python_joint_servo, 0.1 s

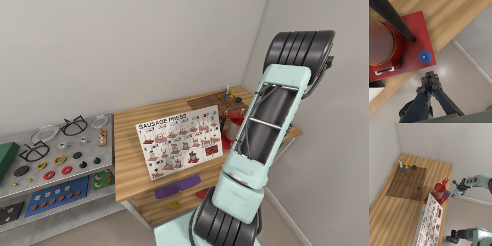R joints 50 38 -15 116 34 24 -64, 261 -405 39, 11 -7 -99, -47 -88 0, 0. Torso joints 430. Base. Camera -3 106 709, 67 -25 -70, -36 -93 0
arm.servo_j([0.871, 0.663, -0.268, 2.020, 0.593, 0.426, -1.119])
arm.gripper.move(0.000)
torso.move(0.430)
base.move(0.000, 0.000, 0.000)

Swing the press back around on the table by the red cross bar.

arm.servo_j([0.846, 0.688, -0.277, 1.992, 0.613, 0.434, -1.111])
